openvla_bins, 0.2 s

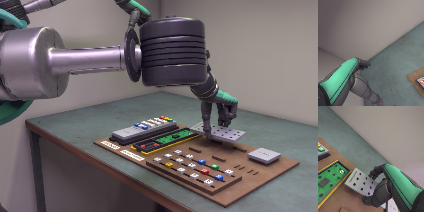R 160 61 986, 10 93 35, 66 -32 67, 53, tips 15 8 124, 23 76 125, 7 76 125, -10 40 60, -21 40 54. L -62 -229 1217, 1 97 26, -71 19 -67, 96, tips 15 12 123, 21 -106 124, 4 -106 125, -13 -107 122, -28 -104 102. Base. Camera 378, -1 -96 -26

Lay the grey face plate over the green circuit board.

114 122 132 124 87 119 102 128 128 128 128 128 128 128 128 128 128 128 128 128 128 127 128 128 128 128 128 128 255 128 128 128 128 128 128 128 128 128 128 128 128 128 128 128 128 128 128
